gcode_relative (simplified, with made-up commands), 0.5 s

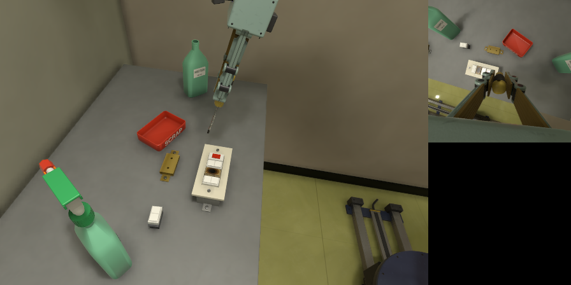R 956 -235 241, 21 16 -96, 11 -98 -14, 31. Base. Camera 903 312 631, 8 -67 -74, -98 -17 5

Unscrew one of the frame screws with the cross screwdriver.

G91 G1 X-3.9 Y46.1 Z5.3 A-8.6 B10.8 C-6.9 S0.2
